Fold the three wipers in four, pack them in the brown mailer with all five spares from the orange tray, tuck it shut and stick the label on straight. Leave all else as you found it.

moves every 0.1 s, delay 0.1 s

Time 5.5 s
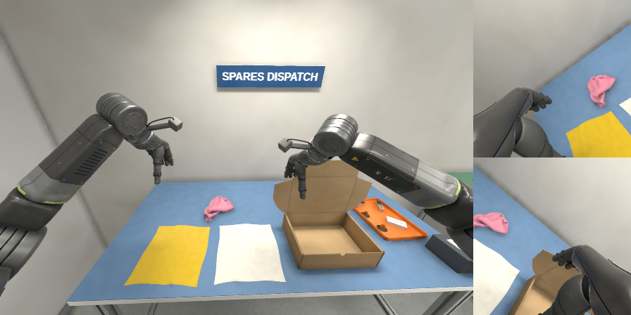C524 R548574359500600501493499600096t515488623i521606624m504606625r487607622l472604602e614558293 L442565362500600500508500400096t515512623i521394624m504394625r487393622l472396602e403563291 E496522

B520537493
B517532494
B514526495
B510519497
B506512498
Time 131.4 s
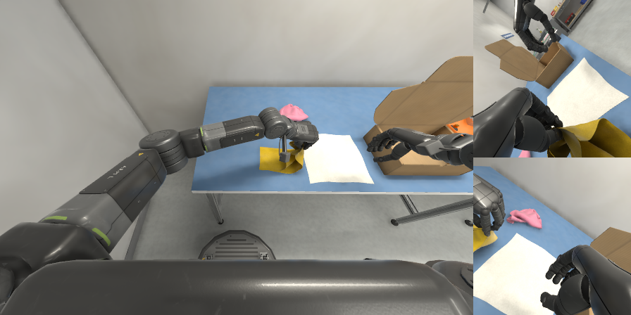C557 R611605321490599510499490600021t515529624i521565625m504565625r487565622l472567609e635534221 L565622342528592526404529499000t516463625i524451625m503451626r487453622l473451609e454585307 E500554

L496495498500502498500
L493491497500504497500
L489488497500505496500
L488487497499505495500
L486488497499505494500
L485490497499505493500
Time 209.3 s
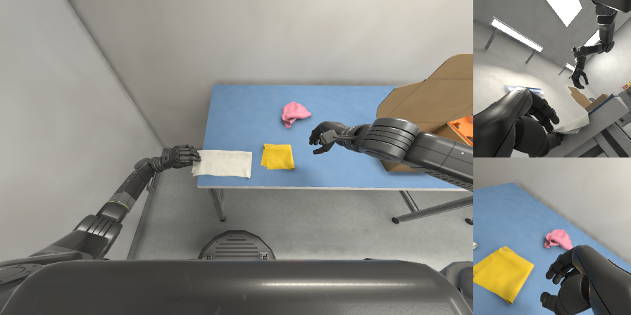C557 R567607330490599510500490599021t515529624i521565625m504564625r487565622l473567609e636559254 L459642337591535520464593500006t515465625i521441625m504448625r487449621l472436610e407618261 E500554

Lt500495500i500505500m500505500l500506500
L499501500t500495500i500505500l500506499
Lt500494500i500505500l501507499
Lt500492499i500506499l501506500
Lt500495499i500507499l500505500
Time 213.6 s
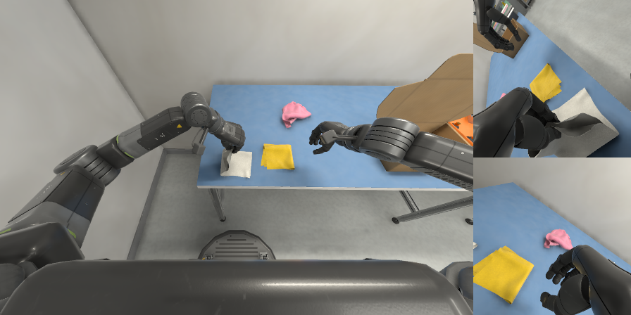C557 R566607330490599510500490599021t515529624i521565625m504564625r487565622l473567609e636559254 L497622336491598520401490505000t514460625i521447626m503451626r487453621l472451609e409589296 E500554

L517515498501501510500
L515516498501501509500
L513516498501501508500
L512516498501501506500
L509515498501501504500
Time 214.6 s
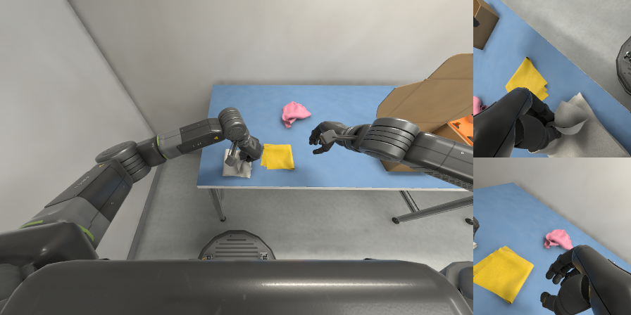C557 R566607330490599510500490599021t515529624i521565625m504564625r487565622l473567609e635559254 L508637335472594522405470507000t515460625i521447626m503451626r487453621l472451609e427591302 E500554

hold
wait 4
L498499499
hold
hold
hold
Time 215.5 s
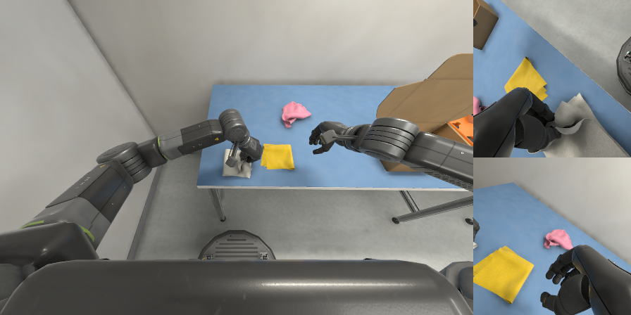C557 R566607330490599510500490599021t515529624i521565625m504564625r487565622l473567609e635559254 L509637335473594522405471507000t515460625i521447626m503451626r487453621l472451609e427592302 E500554

L499498499t507456474i498525487m502513492l500499500
L500497499t504469484i499515492m501506495r500495501l499495501
L503497499t501494496i500496499m501492498r500486501l499487501
L507499498t500511499i500488499m500488498r500483500l500485501
L510501496t500515500i500489499m501486499l501487500
L512501494t500515501i500491500m500489500l501493499
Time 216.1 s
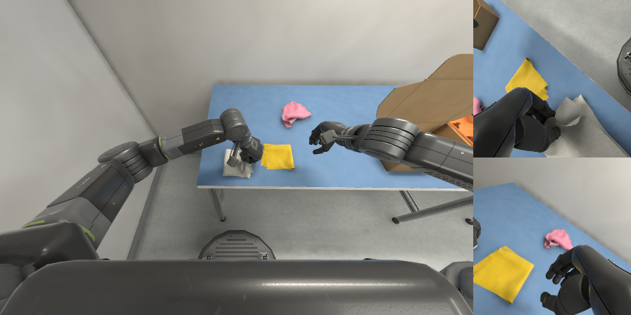C557 R566607330490599510500490599021t515529624i521565625m504564625r487565622l473567609e636559254 L510637335473594522405471507001t515459623i521442625m504444625r487441622l471440610e428592302 E500554

L512501493t500506501i500497501m500495501r500498500
L511501493t500501500
L512499493t500499500i500501500l500499500
L512497493m500501500
L511492494
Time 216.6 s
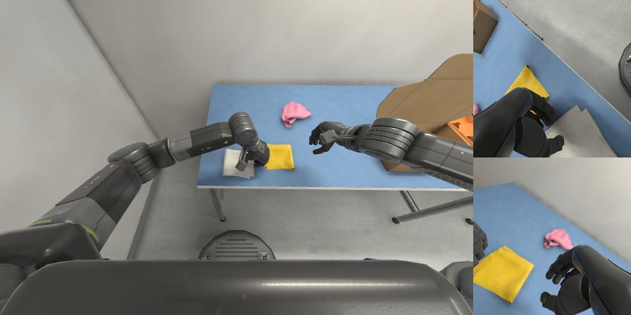C557 R566607330490599510500490599021t515529624i521565625m504564625r487565622l473567609e635559254 L516638332473594522405471507023t515472624i521434626m504434625r487435622l472433609e433593303 E500554

L509488495
L507482496
L505481496
L503485497
hold
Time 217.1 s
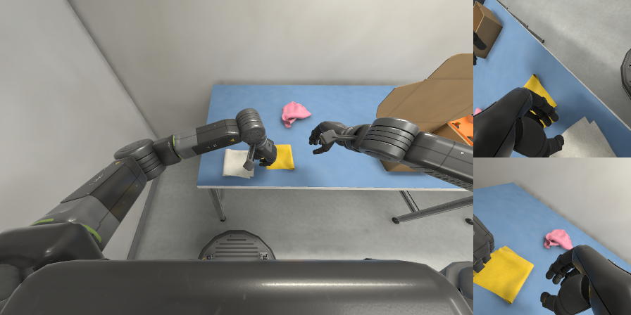C557 R566607330490599510500490599021t515529624i521565625m504564625r487565622l473567609e635559254 L521632330473594522405471507022t515472624i521435625m504435625r487435622l472432609e437591304 E500554

hold
hold
L495496502499498497500
L491492504498496493500
L486489506498494490500
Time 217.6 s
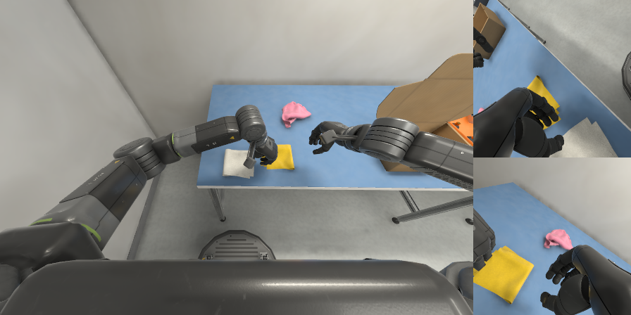C557 R566607330490599510500490599021t515529624i521565625m504564625r487565622l473567609e635559254 L520629330474594521404473505022t515472624i521434625m504435625r487435622l472432609e437590305 E500554

L484487507498493489500
L483485508497492488500
L483485508496492487500
L482485508496491486500
L482485508497491486500
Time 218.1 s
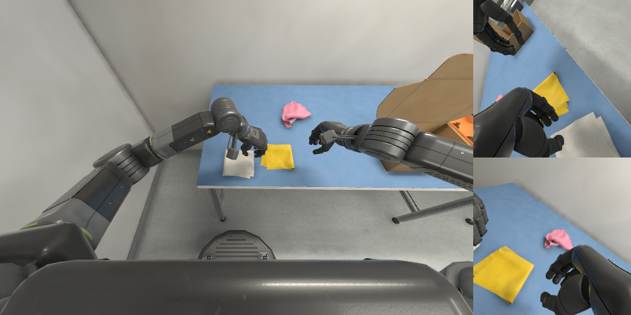C557 R566607330490599510500490599021t515529624i521565625m504564625r487565622l473567609e635559254 L514624333490598515401490495022t515472624i521434625m504435625r487435622l472432609e425593301 E500554

L483485508497492487500
L484486507497493488500
L486488506497493490500
L488491505498494492500
L493494503499497495500
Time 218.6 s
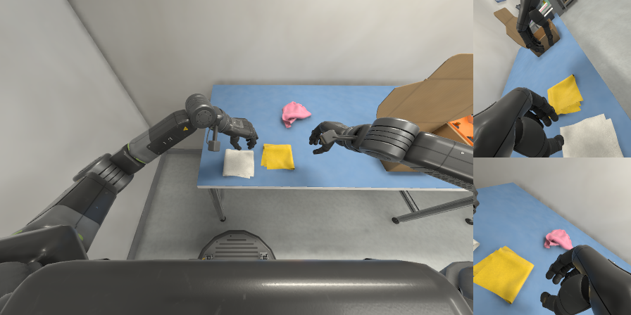C557 R566607330490599510500490599021t515529624i521565625m504564625r487565622l473567609e636559254 L507617337511599509403512480022t515472624i521434625m504435625r487435622l472432609e414596295 E500554

hold
hold
hold
Le498497501
L500498499500501499500
L502495498500502496500
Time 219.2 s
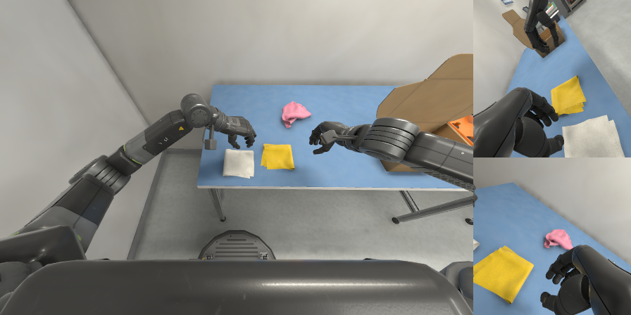C557 R566607330490599510500490599021t515529624i521565625m504564625r487565622l473567609e636559254 L506616338514599509403515479022t515472624i521434625m504435625r487435622l472432609e412596293 E500554

L506493495500504493500e497500499
L509489494501505490500e496499498
L511485493502506487500e496499498
L513481493502507484500e496501497
L514477493503507481500e495501497
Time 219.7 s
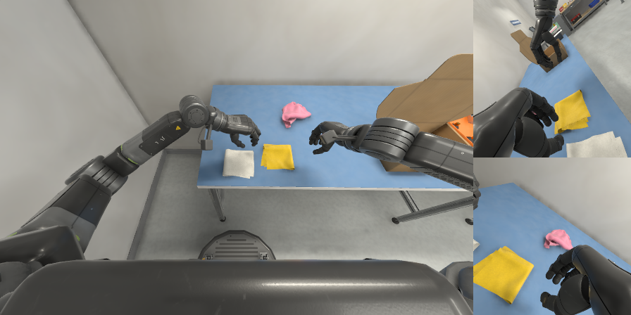C557 R566608330490599510500490599021t515529624i521565625m504564625r487565622l473567609e636559254 L511611335529595509406530487022t515472624i521434625m504435625r487435622l472432609e411595293 E500554

L514471495504506479500e494500496
L512466497504504476500e493500495
L509462501504501474500e492501495
L505459507504497473500e492501494
L500456514504493472500e491501493
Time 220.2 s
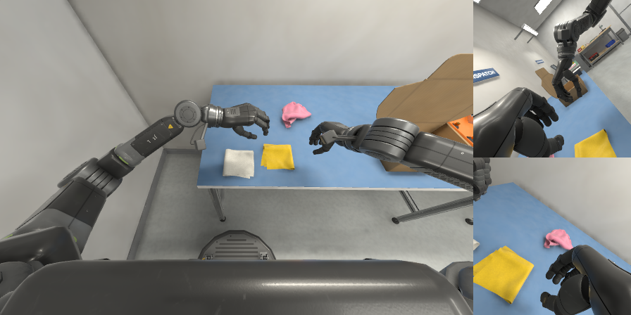C557 R566607330490599510500490599021t515529624i521565625m504564625r487565622l473567609e636559254 L519595334563576512423564496022t515472624i521434625m504435625r487435622l472432609e408595291 E500554

L493456521504488473500e491501493
L486460528503484474500e490502493
L478465535501479476500e490501492
L471472542498475480500e491500492
L466480543495473485500
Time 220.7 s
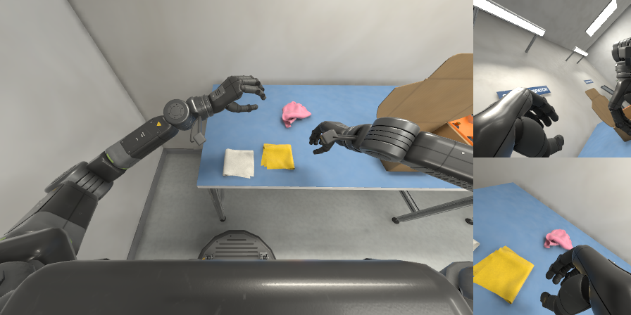C557 R566607330490599510500490599021t515529624i521565625m504564625r487565622l473567609e636559254 L514574348584543534460590485022t515472624i521434625m504435625r487435622l472432609e403595288 E500554

L467485538494475490500e490495497
L471488530493479495500e490489500
L475492523491482499500e490485502
L477497518489484503500e489483503
L478506514488486506500e489483502
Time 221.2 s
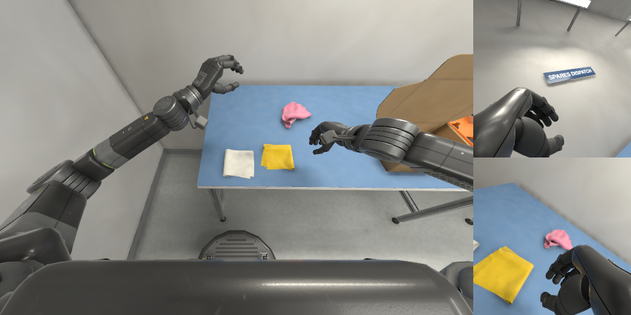C557 R567608330490599510500490599021t515529624i521565625m504564625r487565622l473567609e636559254 L499568366570540559480591463022t515472624i521434625m504435625r487435622l472432609e398591287 E500554

L479512510486488509500e489483502
L480517505485490511500e490483501
L482521500484492513500e490484501
L482524495484494514500e491484500
L483528491483496515500e491487499
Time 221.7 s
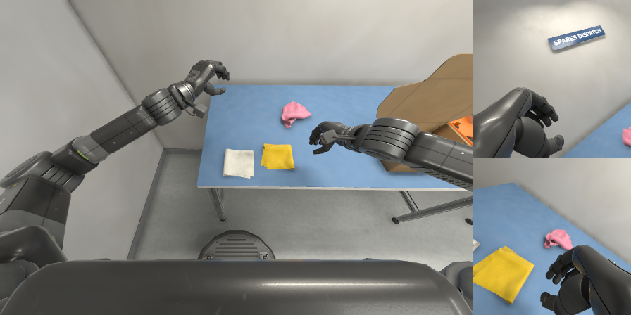C557 R567607330490599510500490599021t515529624i521565625m504564625r487565622l473567609e636559254 L489577369550565557474574438022t515472624i521434625m504435625r487435622l472432609e393583287 E500554

L482532487482497515500e492491497
L482537483482499514500e493495495
L481537480482500513500e493497494
L482535478482501512500e494499494
L485530478484502511500e495500495
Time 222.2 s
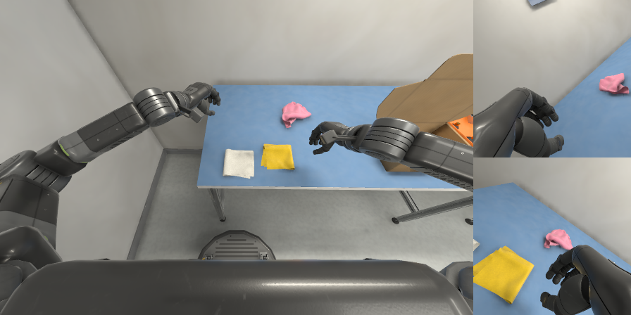C557 R567608330490599510500490599021t515529624i521565625m504564625r487565622l473567609e636559254 L480595361530589535462545419022t515472624i521434625m504435625r487435622l472432609e389579285 E500554

L488524479486503509500e496500496
L490520482489503507500e497500497
L492514485491502505500e497499497
L495509490494502504500e499499499
L497504494
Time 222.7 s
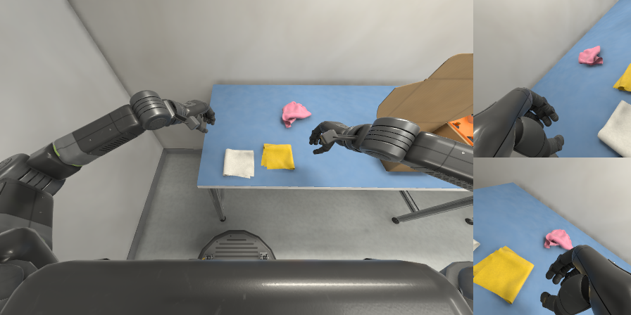C557 R567607330490599510500490599021t515529624i521565625m504564625r487565622l473567609e636559254 L474606351519597515454522414022t515472624i521434625m504435625r487435622l472432609e387579283 E500554

hold
hold
hold
R490500505500498499500
R481501511501496499500
R472502517501494499500
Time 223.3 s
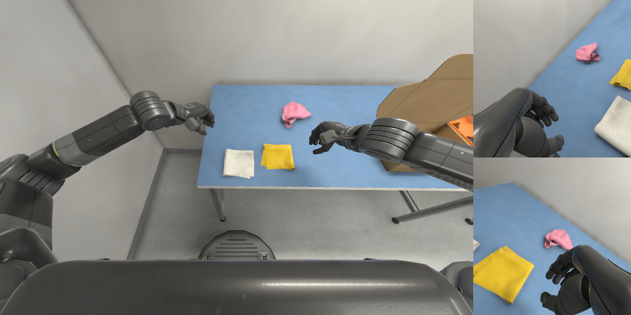C557 R566608331490599510499490599021t515529624i521565625m504564625r487565622l473567609e635560255 L474607350518597513453520414022t515472624i521434625m504435625r487435622l472432609e386579283 E500554

R468503520502493499500
R464503522502492498500
R463503522502492498500e479512538
R464503522502492498500e478509536
R466502521503492499500
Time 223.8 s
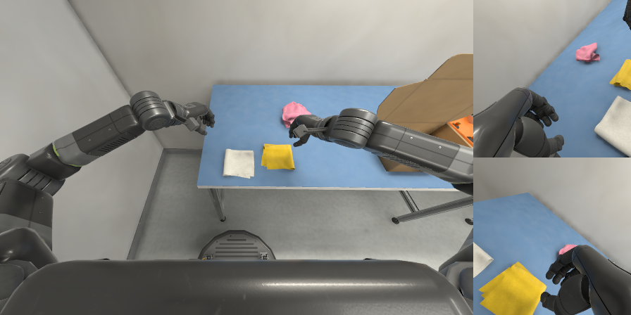C557 R550610340491599511487488598021t515529624i521565625m504564625r487565622l473567609e627567272 L474607350518597513453520414022t515472624i521434625m504435625r487435622l472432609e387579283 E500554

R470502518502493499500
R475501514502494499500
R485501508
hold
hold
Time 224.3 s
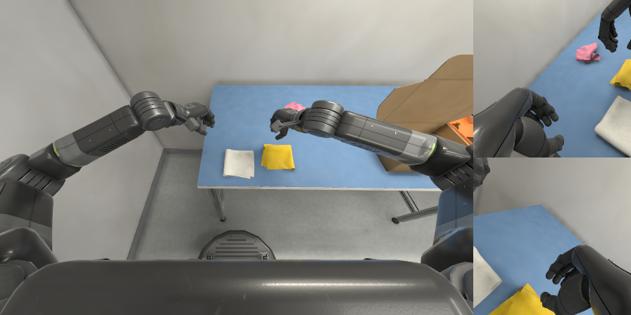C557 R537611349492599513476486596021t515529624i521565625m504564625r487565622l473567609e618570284 L474607350518597513453520414022t515472624i521434625m504435625r487435622l472432609e387579282 E500554

hold
hold
hold
R500498498
hold
hold
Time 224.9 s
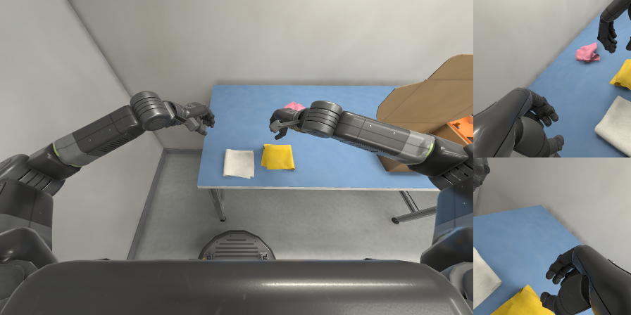C557 R537611349492599513476485596021t515529624i521565625m504564625r487565622l473567609e618571284 L474607350518597513453520414022t515472624i521434625m504435625r487435622l472432609e387579283 E500554

hold
B500499500
B503493500
B509481500
R503500500 B515467500
L506500502499500501500 B520456499
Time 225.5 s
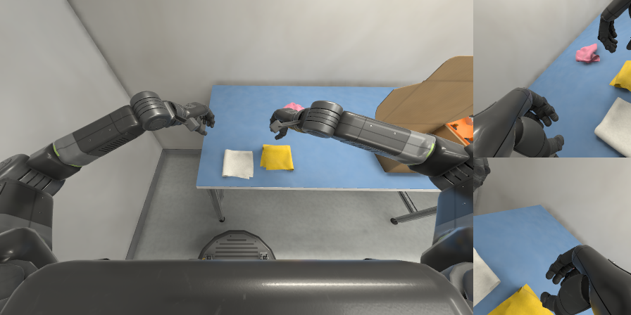C557 R537610349492599513476485596021t515529624i521565625m504564625r487565622l473567609e620571285 L475607350519597513453521414022t515472624i521434625m504435625r487435622l472432609e389580284 E500554

B524448499
B527443499
B526442500
B524446499
L498498498 B521454500
